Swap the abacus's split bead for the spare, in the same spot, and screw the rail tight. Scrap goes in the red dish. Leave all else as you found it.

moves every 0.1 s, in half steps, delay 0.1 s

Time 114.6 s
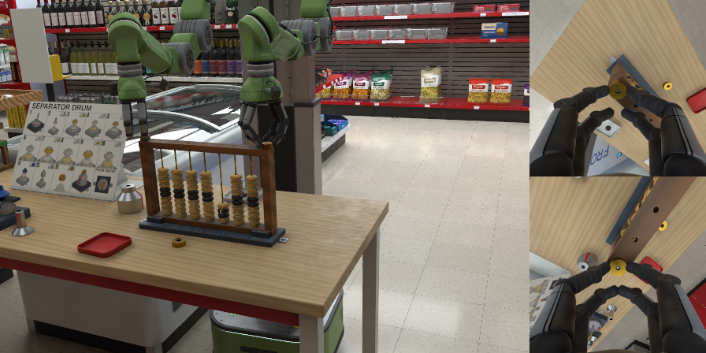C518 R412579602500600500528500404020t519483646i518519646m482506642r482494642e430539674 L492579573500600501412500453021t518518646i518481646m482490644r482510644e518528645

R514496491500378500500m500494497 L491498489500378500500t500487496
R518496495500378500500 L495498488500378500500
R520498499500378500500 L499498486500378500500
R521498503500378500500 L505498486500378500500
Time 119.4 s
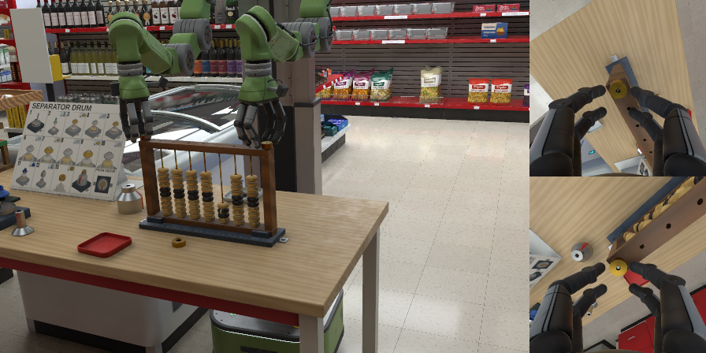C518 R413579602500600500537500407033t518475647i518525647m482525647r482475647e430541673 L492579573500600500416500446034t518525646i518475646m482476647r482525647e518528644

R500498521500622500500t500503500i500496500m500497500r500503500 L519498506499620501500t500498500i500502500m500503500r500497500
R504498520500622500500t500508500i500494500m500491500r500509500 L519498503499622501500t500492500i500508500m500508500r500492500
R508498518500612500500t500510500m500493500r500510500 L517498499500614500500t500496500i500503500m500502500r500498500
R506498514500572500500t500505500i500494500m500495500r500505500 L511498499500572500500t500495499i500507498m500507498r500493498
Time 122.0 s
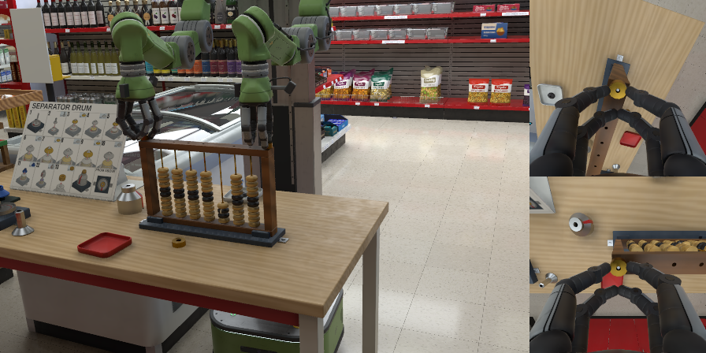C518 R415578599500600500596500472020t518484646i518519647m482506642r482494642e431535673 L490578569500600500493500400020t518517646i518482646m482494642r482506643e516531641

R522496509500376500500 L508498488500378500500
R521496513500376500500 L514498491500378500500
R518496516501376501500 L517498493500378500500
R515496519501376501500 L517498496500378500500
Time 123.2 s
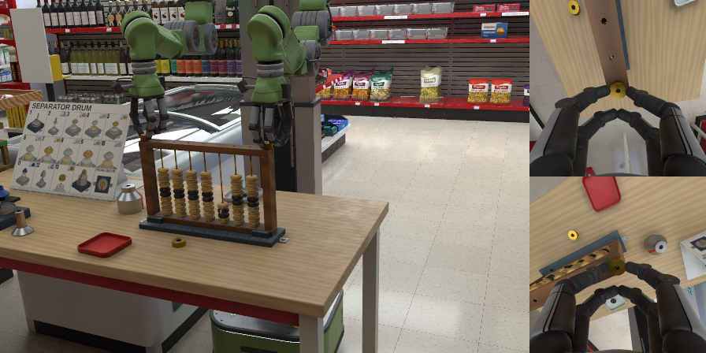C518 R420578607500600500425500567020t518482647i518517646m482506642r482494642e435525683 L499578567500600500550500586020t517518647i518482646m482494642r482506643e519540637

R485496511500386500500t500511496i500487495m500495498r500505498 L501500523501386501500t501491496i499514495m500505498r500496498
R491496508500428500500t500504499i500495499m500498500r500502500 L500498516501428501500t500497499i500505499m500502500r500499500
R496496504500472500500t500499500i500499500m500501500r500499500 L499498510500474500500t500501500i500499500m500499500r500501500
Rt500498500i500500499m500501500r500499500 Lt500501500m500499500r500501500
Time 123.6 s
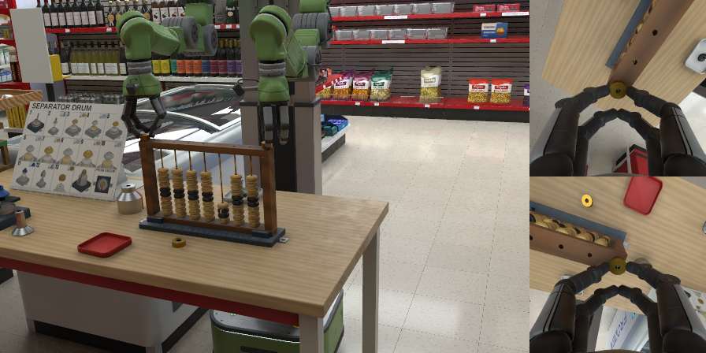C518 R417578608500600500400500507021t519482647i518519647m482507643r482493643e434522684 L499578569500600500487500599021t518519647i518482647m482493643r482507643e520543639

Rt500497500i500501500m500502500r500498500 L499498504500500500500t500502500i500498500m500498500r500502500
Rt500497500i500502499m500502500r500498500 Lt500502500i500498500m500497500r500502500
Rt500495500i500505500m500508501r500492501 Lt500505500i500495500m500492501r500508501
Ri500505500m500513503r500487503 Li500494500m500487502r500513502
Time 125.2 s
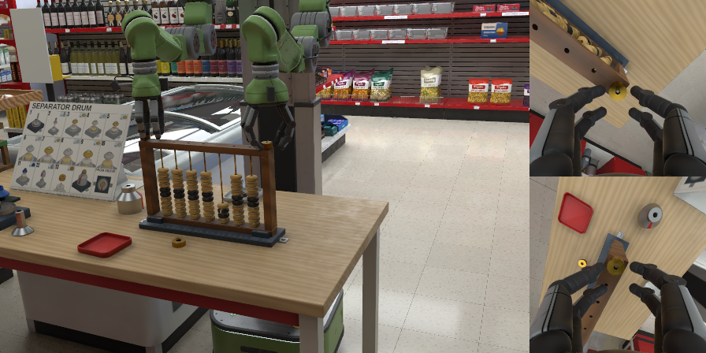C518 R421578604500600500508500600034t519475647i518525647m482525647r482476646e435529679 L495579565500600500599500512035t519525647i518474647m482476647r482525647e518537636

R491498486500622500500 L482498508500622500500
R488498489500622500500 L484498512500620500500
R485500492499622501500 L488496516499620501500
R484498497499622501500 L491496519499622501500
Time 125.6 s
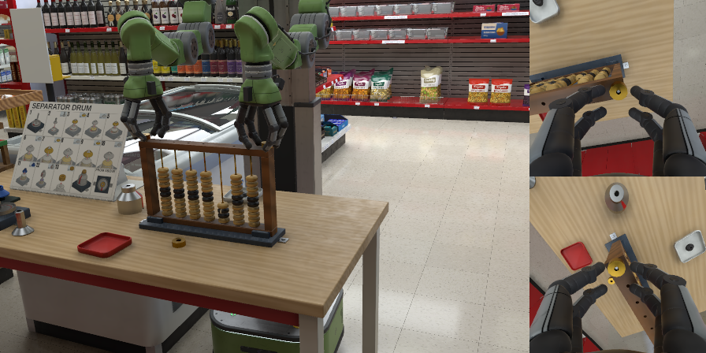C518 R419578600500600500583500556034t519475647i518525647m482525647r482476646e434532675 L491578566500600500572500430035t519525647i518474647m482476647r482525647e516534637

R483498501500620500500 L493498520500622500500
R483498504500620500500 L497498521500622500500
R483498507500622500500 L500498521500622500500
R484498509500622500500 L506498521500622500500
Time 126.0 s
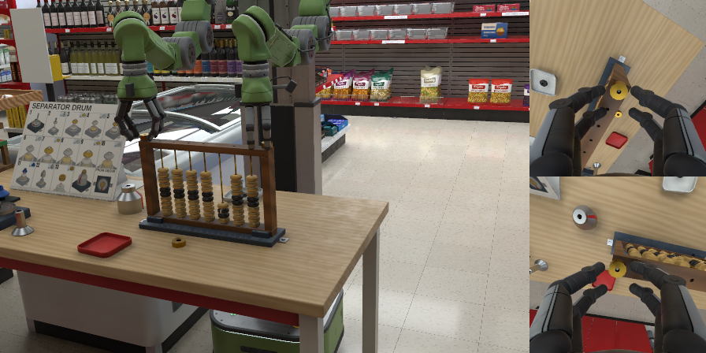C518 R416578600500600500596500470034t519475647i518525647m482525647r482476646e432536673 L490578570500600500490500401035t519525647i518474647m482476647r482525647e516532640

R485498514500622500500 L510498519500622500500
R490498518500622500500 L515498516500620500500
R493498520499620501500 L516498515499620501500
R497498521500620500500 L518500510500622500500
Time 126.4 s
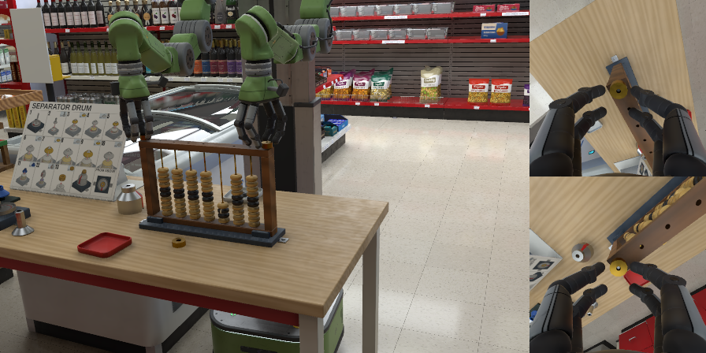C518 R413578602500600500536500407034t519475647i518525647m482525647r482476646e430540673 L492578573500600500416500445035t519525647i518474647m482476647r482525647e518530644

R501498523500622500500t500503500i500497500m500497500r500502501 L519500506500622500500t500497500i500503500m500503500r500497500
R506498521500622500500t500509500i500491500m500491500r500507501 L518498500500622500500t500491500i500509500m500509500r500492500
R508498518500612500500t500504500i500497500m500498500r500502500 L517498499500614500500t500498500i500503500m500502500r500498500e508464499
R505498512500572500500t500505499i500493498m500493498r500507498 L511498499500572500500t500494498i500509497m500509497r500491497e504474498
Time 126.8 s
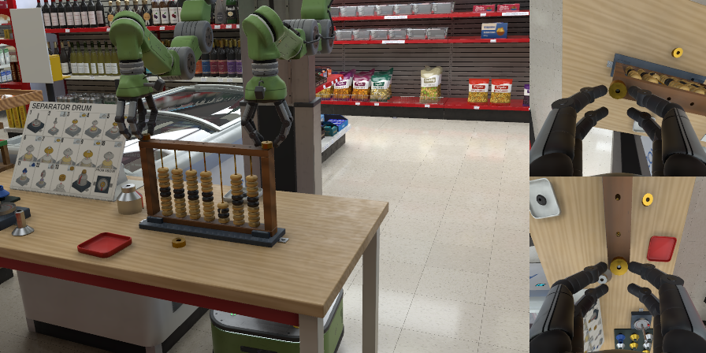C518 R413578606500600500450500413026t519480647i518522647m482521647r482479647e430543676 L496578573500600500405500531025t519520647i518479647m482480647r482521647e520527646

R502498507500518500500t500506497i500487495m500489496r500511496 L503498503500518500500t500499500i500501500m500504500r500496500
R497500497500454500500t500510496i500482493m500483494r500516494 L493500505500454500500t500501500
R495498490500404500500m500487495 L486498506500406500500i500499500m500502501r500498501
R496498486500382500500t500511496i500480493m500490496r500510496e497490492 L482498505500384500500t500498499i500504499m500502499e491514495
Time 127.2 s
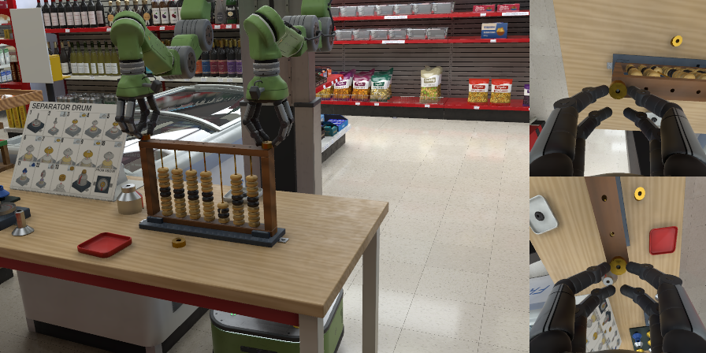C518 R413578606500600500452500412020t519483645i518519646m482508642r482491642e431543677 L496578573500600501404500528025t519520647i518480647m482484647r482517646e520524646

R500498484500376500500r500506498 L482498503500378500500t500492498i500511497m500508497r500492497e488512492
R505498486500374500500 L483496498500376500500t500487496i500517494m500514494r500486494
R509498487500376500500 L486496495500378500500t500488496i500519493m500514494r500486494
R513498488500376500500 L488498492500378500500t500487495m500511495r500489495
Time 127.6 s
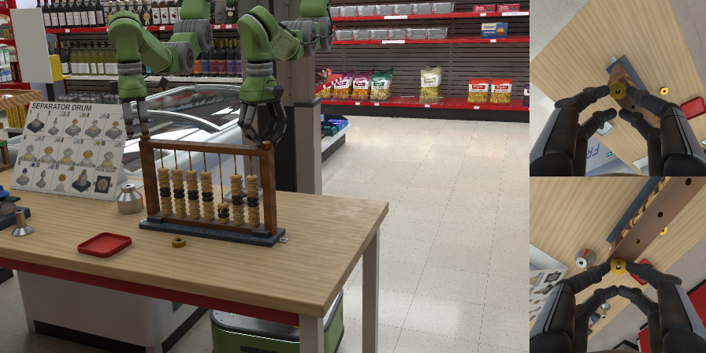C518 R412578602500600500538500407020t519483645i518519646m482506642r482494642e430539674 L492578573500600501418500443020t519518646i518481646m482494643r482507643e518527645

R515498492500374500500 L491498489499378499500i500519493m500508497r500492497
R520498496500374500500 L495496488500378500500
R521498500500376500500 L499496486500378500500
R523498504500376500500 L503498487500378500500
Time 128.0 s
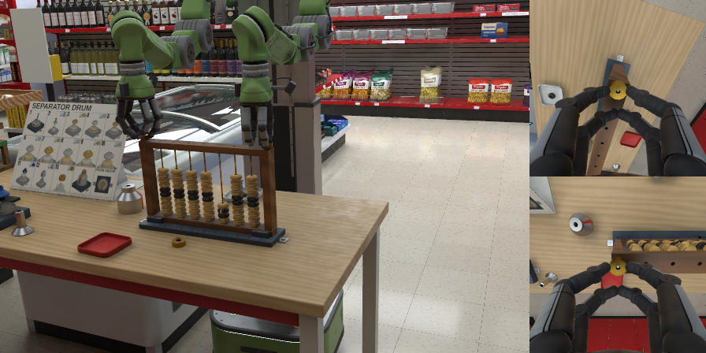C518 R415578599500600500596500472020t519483646i518518646m482506642r482494642e431535673 L490578569500600501492501400020t519518646i518482646m482495643r482506643e516530642

R522498509500376500500 L508496488500378500500
R519498514500376500500 L512496489500378500500
R518498516500376500500 L514498491499378499500
R514500520500374500500 L517496496499378499500
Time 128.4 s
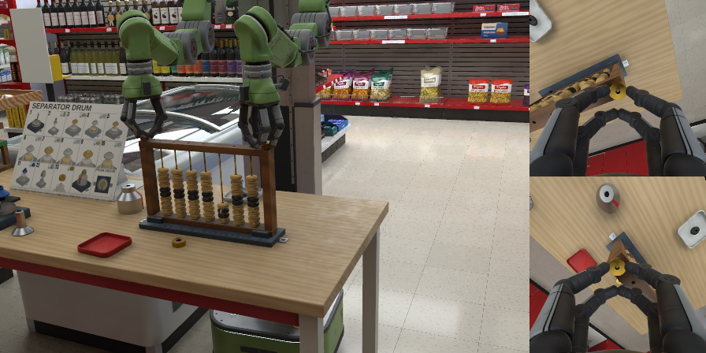C518 R419578600500600500582500557020t519482646i518517646m482506642r482494642e433532675 L491578566500600501573501432020t519518646i518482646m482495643r482506643e516532638

R510500522501374501500i500484493m500495498 L520496499500378500500
R506498524501376501500 L519498503500378500500
R503498524500378500500 L519498506500378500500
R497498524501378499500 L518496510500378500500
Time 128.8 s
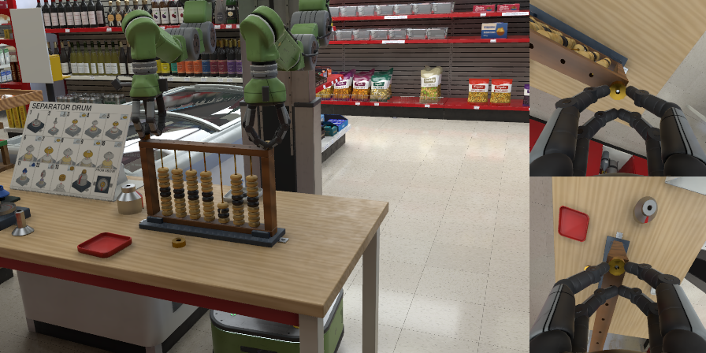C518 R421578603499600500506500600020t519481646i518517646m482506642r482494642e435530679 L495578565500600500599500515020t518518646i518482647m482495643r482506643e517535636

R494498522501378499500 L516496515500378500500
R490500520500378500500 L514498518500378500500
R487500518500378500500t499514495i500484494 L510498519500378500500
R485498514500378500500 L506498521500378500500
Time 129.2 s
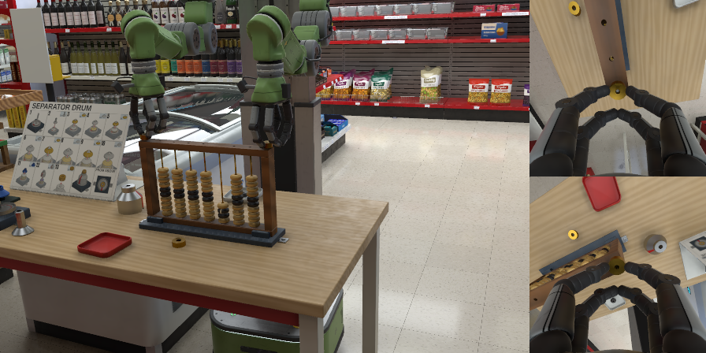C518 R420578607500600500425500566020t519481646i518517646m482506642r482494642e435526683 L498578567500600500550500587020t519518646i518482647m482495643r482506643e519539637

R485498511500386500500 L503496521500388500500
R489496506500428500500e494496498 L502494515501430501500
R496490504e497502495 L501488508501474501500
R499484504500496500500 L502482504
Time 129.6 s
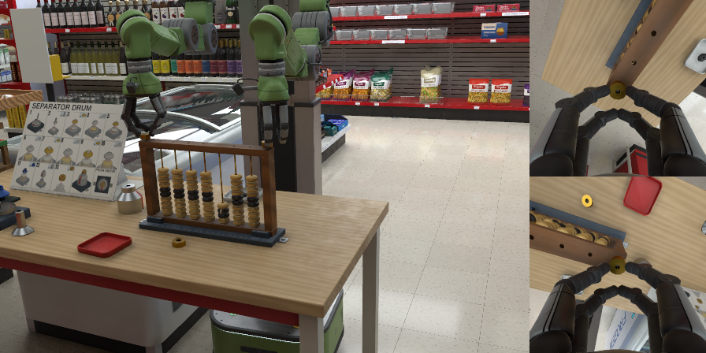C518 R417577608500600500400500507020t518483646i518518646m482506642r482494642e434523684 L499578570500600500487500599020t519518646i518482647m482495643r482506643e520543639

R502480504 L502478504
R502486504t500510496i500484494m500493498r500507498 L500486506
Rt500511496i500486495 L499492504
Rt500512495
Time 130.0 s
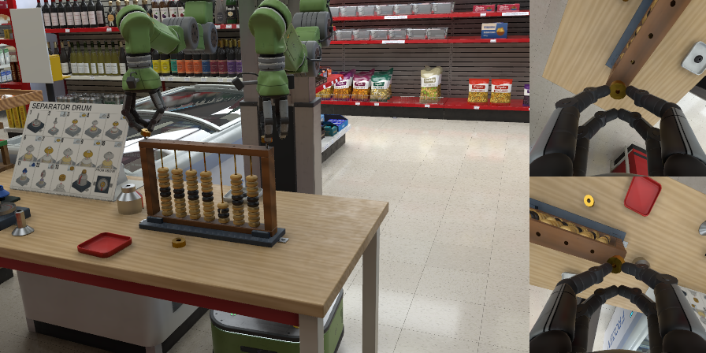C518 R417574609500600500400500507011t518485646i518512644m482506642r482494642e434523684 L499575570499600500487500599020t519518646i518482647m482495643r482506643e520540639

Rt500512495i500486495
hold
hold
Rt501510496i500489496m500495498r500505498 L502496504
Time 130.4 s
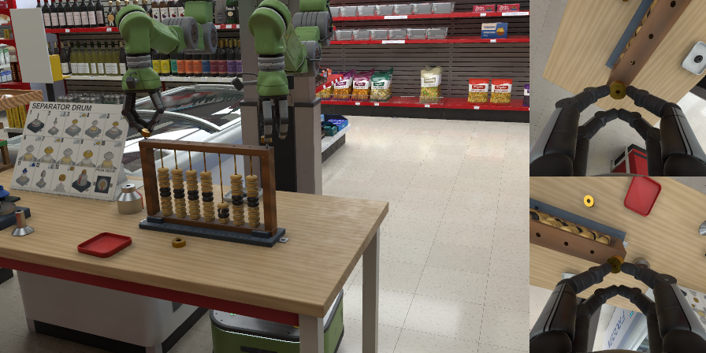C518 R417575608500600500400500507011t518485646i518512645m482506643r482494643e434522684 L499575570500600500487500599020t519518646i518482647m482495643r482506643e520540639

Rt501502498i500498499m500504501r500495501
Rt500494500i500509501m500515503r500485503
Rt500491501i500513502m500519504r500482504
Rt500490501i500513502m500515503
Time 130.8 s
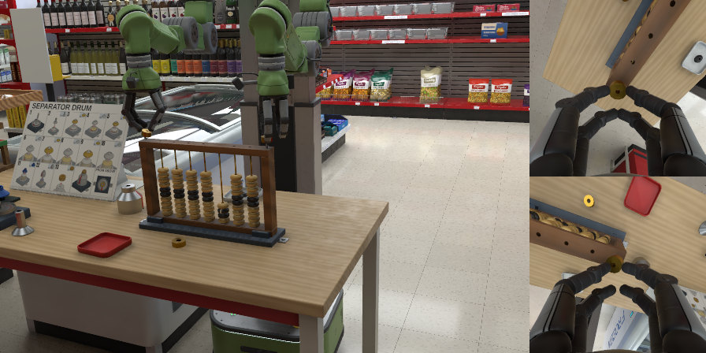C518 R417574609500600500400500507018t518482646i518515645m482513645r482486645e434522684 L499575570499600500487500599020t519518646i518482647m482495643r482506643e520540639

Rt500495500i500508501
Ri500503500r500497500
hold
hold
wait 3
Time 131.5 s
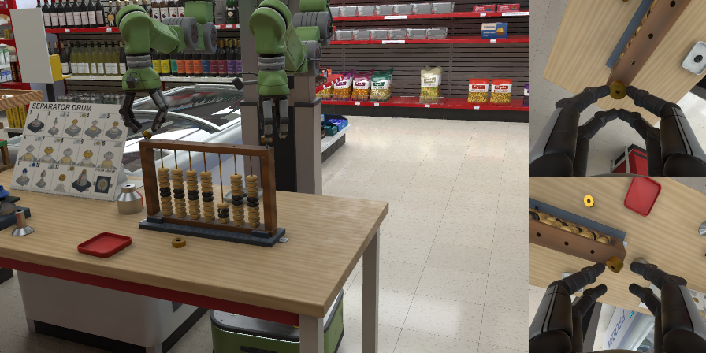C518 R417575608500600500400500507034t518475646i518525646m482525647r482475647e434522684 L499575570500600500487500599020t519518646i518482647m482495643r482506643e520540639

R500500503
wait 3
R506498502500532500500t500499501i500501500m500501500r500499500
R513498501500564500500
R517500499500586500500
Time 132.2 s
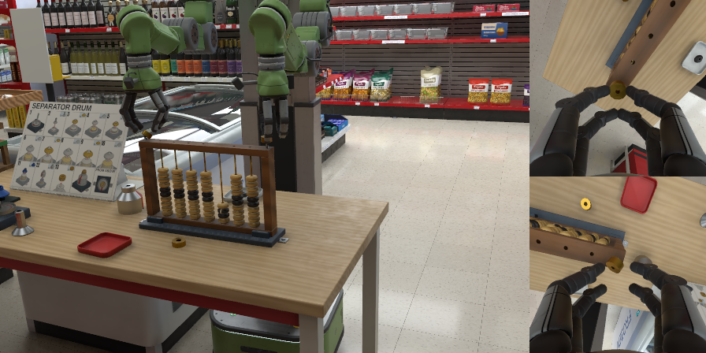C518 R418575608500600500403500522035t518474647i518526646m482525647r482475647e434523684 L499575570500600500487500599020t519518646i518482647m482495643r482506643e520540639

R517502499500596500500m500501500
R517506499500592500500
R514508496500578500500
R507510498500546500500
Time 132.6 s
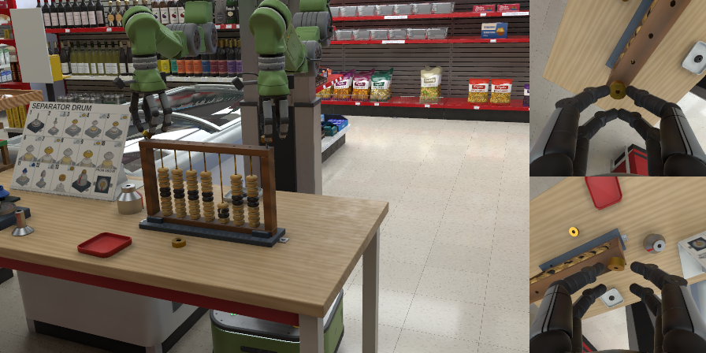C518 R422576608500600500436500577036t518474647i518526646m482526647r482474647e435527683 L499575570499600500487500599020t519518646i518482647m482495643r482506643e520540639

R501510501t500501500m500499500r500501500
R500508503499502501500i500498500
Rt500504500m500497500r500503500
R500500503500500500500t500509500i500492500m500492500r500508500
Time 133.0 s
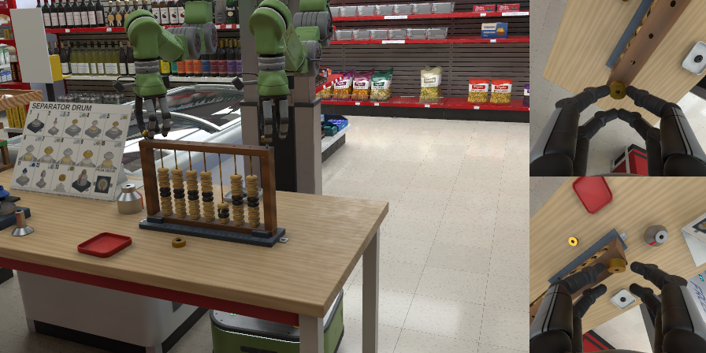C518 R422578607500600500447500585035t518475647i518525646m482525647r482475647e436530682 L499575570500600500487500599020t519518646i518482647m482495643r482506643e520540639

Rt500506500i500489500m500489500r500511500
Rt500506500i500494500m500494500r500505500
Rt500500499i500501500m500495500r500505500
Rt500506498i500495498m500496498r500504498
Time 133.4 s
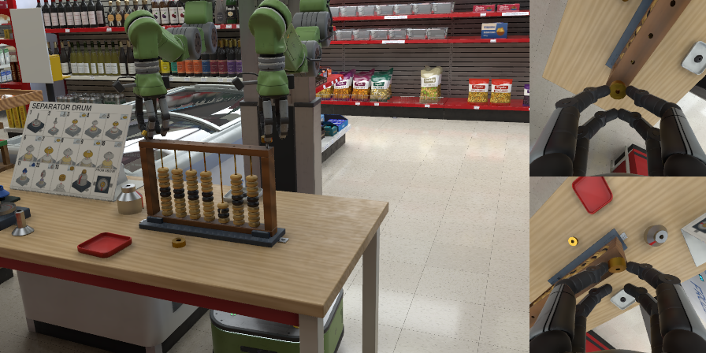C518 R422578607500600500447500585023t518481648i518519647m482516647r482483647e436530682 L499575570499600500487500599020t519518646i518482647m482495643r482506643e520540639

Rt500509496i500488496m500491496r500509496
Rt500512496i500483494m500487494r500513494
Rr500510496
Rt500512496
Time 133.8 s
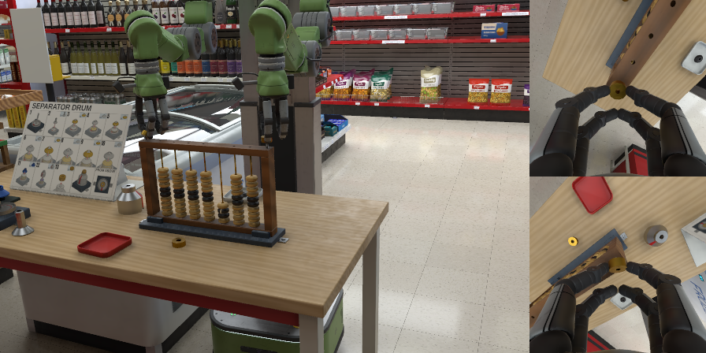C518 R422578607500600500447500585021t518482647i518519646m482507643r482493642e436530682 L499575570499600500487500599020t519518646i518482647m482495643r482506643e520540639

hold
hold
R502492504 L508490515499506499500
R503486505 L516486530499516499500
R505478507 L525502544500534500500
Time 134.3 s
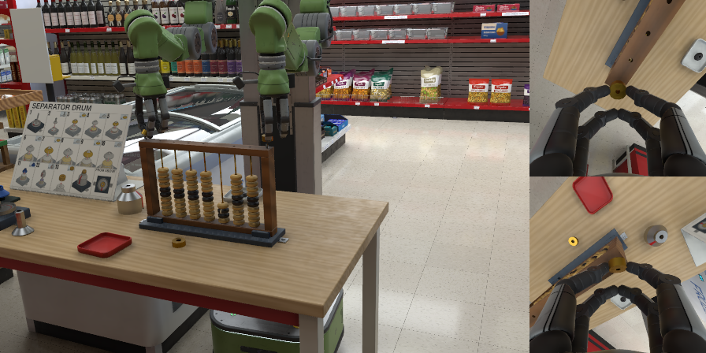C518 R422577607500600500447500585020t518483647i518519646m482506643r482494643e436529682 L500574571500600500490500600020t519518646i518482647m482495643r482506643e520540640

R505474510 L533522553500550500500
R508476518500498500500 L537542557500562500500
R513486530500496500500 L539552556501570499500
R517518547500492500500 L537560554501574499500
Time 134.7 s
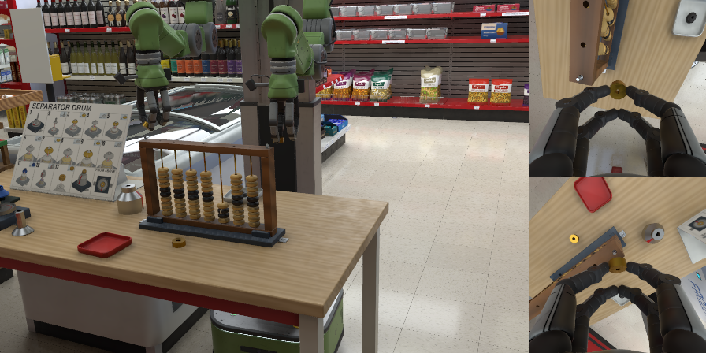C518 R424573610500600500447500585020t518483647i518519646m482506643r482494643e436527683 L507580582500600499529501596020t519518646i518482647m482495643r482506643e525544651

R522554560500490500500 L533564553500576500500
R523582568500486500500 L527570545500576500500
R523594568500484500500 L522574536501578499500
R521604564501484499500 L514580518501578499500
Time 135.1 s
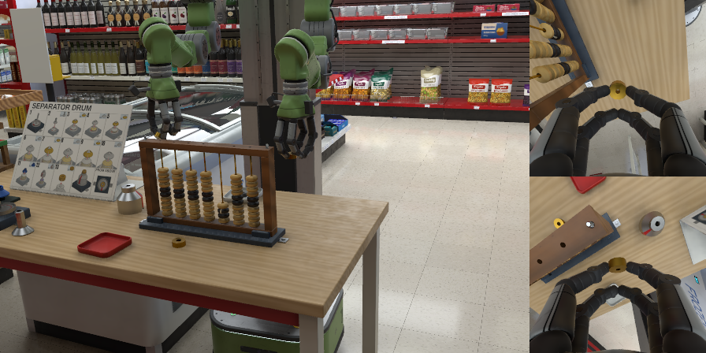C518 R428585622500600500440500580020t518483647i518519646m482506643r482494643e439536695 L513595592500600500576501565020t519518646i518482647m482495643r482506643e529553663

R518608558501484499500 L507586501500578500500
R514612550500484500500 L501590487500574500500
R511614545500484500500 L496590480500568500500
R509608538500488500500 L494586479499556501500
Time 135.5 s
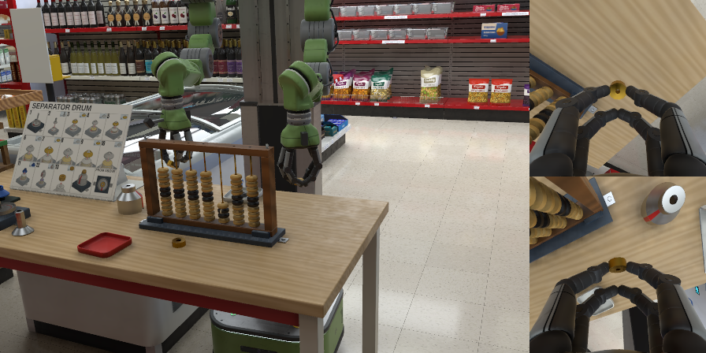C518 R432609633500600500430500572020t518483647i518519646m482506643r482494643e441548709 L515614591500600501599500515020t519518646i518482647m482495643r482506643e530558666

R507598528500490500500 L493580483497544500500
R505578518 L496566489497530500500
R502558513 L497552495497516500500
R500540506497498500500 L499538499497506500500
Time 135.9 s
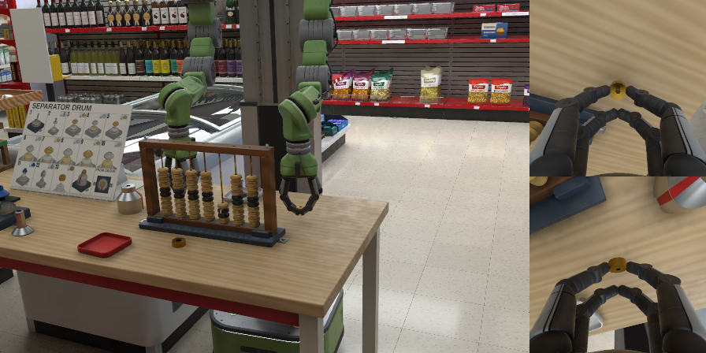C518 R433628638500600501426499568020t518483647i518519646m482506643r482494643e442555714 L514630588500600501599500486020t519518646i518482647m482495643r482506643e530560663

R499530501 L499528501500502500500
R500522503 L500518500
R500514503 L501512501
R500506503 L500506503
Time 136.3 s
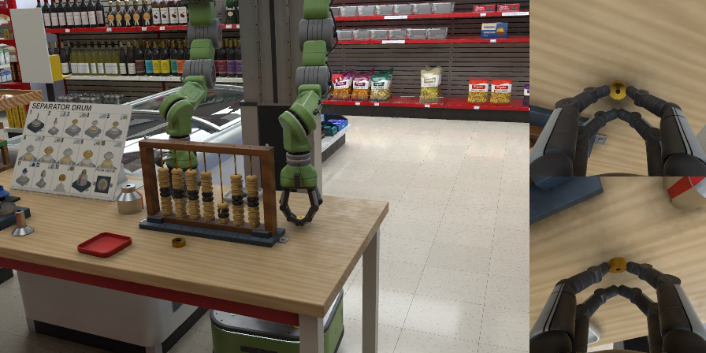C518 R433635639500600500426500567020t518483647i518519646m482506643r482494643e442557714 L513636588500600501599500484020t519518646i518482647m482495643r482506643e529560662

hold
hold
R500498500 Le498470496
Le498470496
Le498470496
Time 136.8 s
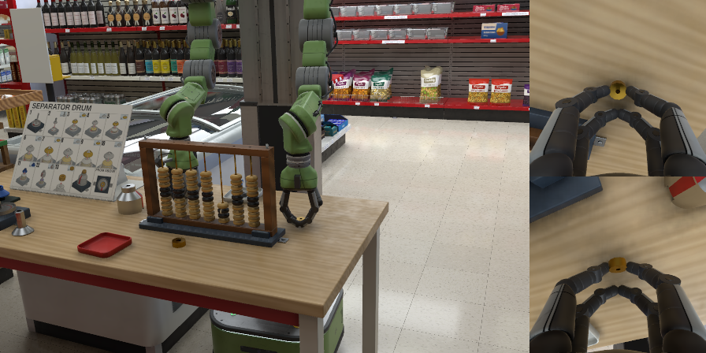C518 R433635639500600500426500567020t518483647i518519646m482506643r482494643e442557714 L513637588500600501599500484020t519518646i518482647m482495643r482506643e529561662

Le498470496
L500498500
hold
hold
Le498470496
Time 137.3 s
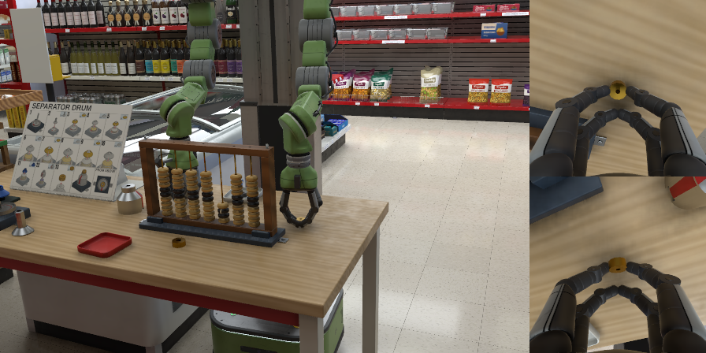C518 R433635639500600500426500567020t518483647i518519646m482506643r482494643e442557714 L513637588500600501599500484020t519518646i518482647m482495643r482506643e529561662

Le498470496
Le498470496
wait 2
R500500503t500509497i500487495m500499500r500501500 Lt500490497i500515494m500504498r500496498
R499502501t500507498i500489497m500501501r500499501 Lt500492497i500513495m500502499r500499499
R497504500i500490497m500502501r500498501 Lt500493498i500511496m500499500r500501500
R497502497t500506498i500492497m500503501r500497501 Lt500494498i500509497r500501501
R497502497r500497501 Li500508497m500498501r500502501
